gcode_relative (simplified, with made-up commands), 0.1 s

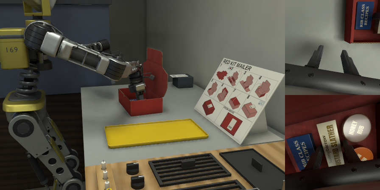R 509 -12 21, 18 1 -98, 1 -100 0, 50. L 401 176 114, 22 -4 -97, -21 -98 0, 45. Base. Camera 106 -1294 465, 29 91 -28, 95 -31 -1

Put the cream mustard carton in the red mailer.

T1 G91 G1 X-0.2 Y-0.7 Z2.6
T2 G91 G1 X0.8 Y-0.1 Z1.8 A0.0 B0.0 C-0.5 S44.9
